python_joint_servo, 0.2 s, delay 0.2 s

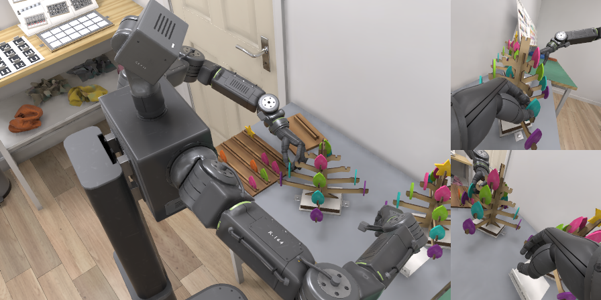R joints 44 81 -65 102 120 -39 -38, 448 -323 142, -10 27 -96, 78 62 10, 14, tips 10 28 104, 18 54 105, 4 54 105, -10 61 102, -23 63 92. L joints 64 43 -96 99 140 -30 -24, 404 -4 134, -56 -57 -59, -67 74 -7, 0, tips 12 -33 105, 18 -46 105, 3 -45 104, -11 -61 102, -23 -63 92. Torso joints 844. Base. Camera -123 -820 1139, 27 68 -69, 87 -48 -13
right.servo_j([0.764, 1.419, -1.139, 1.777, 2.090, -0.680, -0.664])
right.gripper.move(0.014)
right.move_thumb(0.010, 0.028, 0.104)
right.move_index(0.018, 0.054, 0.105)
right.move_middle(0.004, 0.054, 0.105)
right.move_ring(-0.010, 0.061, 0.102)
right.move_little(-0.023, 0.063, 0.092)
left.servo_j([1.114, 0.746, -1.680, 1.723, 2.436, -0.516, -0.411])
left.gripper.move(0.000)
left.move_thumb(0.012, -0.033, 0.105)
left.move_index(0.018, -0.046, 0.105)
left.move_middle(0.003, -0.045, 0.104)
left.move_ring(-0.011, -0.061, 0.102)
left.move_little(-0.023, -0.063, 0.092)
torso.move(0.844)
base.move(0.000, 0.000, 0.000)

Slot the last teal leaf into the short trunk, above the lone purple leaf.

right.move_thumb(0.010, 0.027, 0.104)
right.move_middle(0.004, 0.055, 0.105)
left.servo_j([1.113, 0.747, -1.680, 1.723, 2.435, -0.515, -0.411])
left.gripper.move(0.013)
left.move_thumb(0.010, -0.022, 0.105)
left.move_index(0.017, -0.052, 0.105)
left.move_middle(0.003, -0.052, 0.104)
left.move_ring(-0.010, -0.062, 0.102)
left.move_little(-0.023, -0.064, 0.092)
